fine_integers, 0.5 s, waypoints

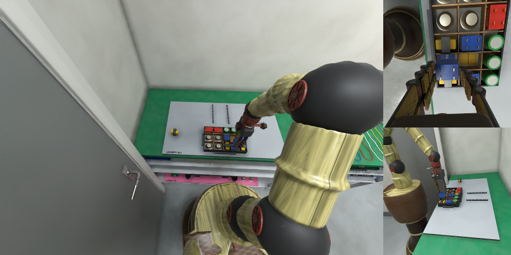R 401 -150 969, 0 0 -100, 98 -21 0, 45. Base. Camera 44 179 1736, 54 -9 -84, -16 -99 0
40128,-15029,96929,-24435,-19692,-25,4535,0,0,0

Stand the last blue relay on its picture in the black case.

40047,-14982,95957,-24435,-19691,-40,3989,-2,-8,1
